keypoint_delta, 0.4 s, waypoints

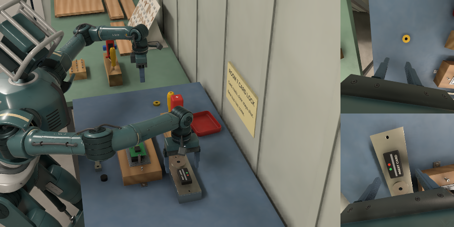R 15 1023 1203, 0 100 0, -97 0 -23, 94. L -148 955 1736, 0 100 1, 10 1 -99, 44. Base. Camera 1932, -1 55 83, 100 2 0

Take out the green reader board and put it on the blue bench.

R443456533448499487552499512 L500500500 B500500500
